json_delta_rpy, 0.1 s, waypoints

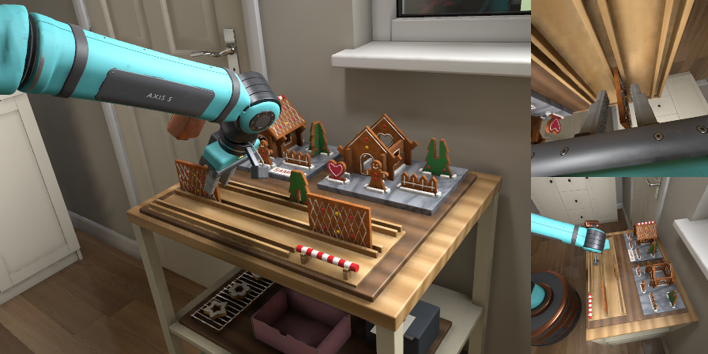R 595 224 70, -16 55 -82, -96 -29 0, 31. Camera 238 -586 482, 46 78 -42, 83 -55 -13

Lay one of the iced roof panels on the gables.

{"arm": {"position": {"x": 0.2, "y": 0.0, "z": 0.1}, "rotation": {"roll": -0.3, "pitch": 0.1, "yaw": -0.2}, "grip": 0.06}}
